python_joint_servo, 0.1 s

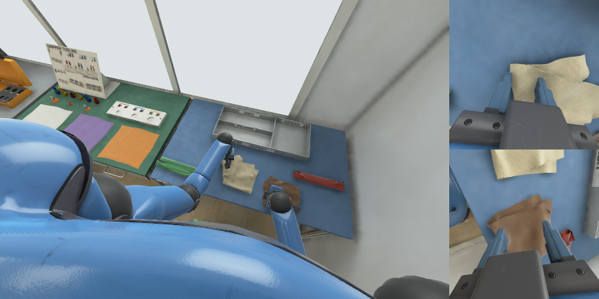R joints -25 -21 118 -10 -74 -65, 378 -122 99, 43 0 -90, 90 0 43, 60. L joints -9 14 72 0 -85 22, 512 143 25, 1 -1 -100, 23 -97 1, 40. Torso joints 808. Base. Camera 93 20 898, 49 15 -86, 29 -96 0
right.servo_j([-0.429, -0.368, 2.057, -0.183, -1.289, -1.127])
right.gripper.move(0.060)
left.servo_j([-0.162, 0.244, 1.252, 0.006, -1.489, 0.389])
left.gripper.move(0.040)
torso.move(0.808)
base.move(0.000, 0.000, 0.000)

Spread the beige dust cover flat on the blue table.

right.servo_j([-0.429, -0.366, 2.056, -0.182, -1.291, -1.128])
left.servo_j([-0.163, 0.249, 1.220, 0.003, -1.468, 0.390])
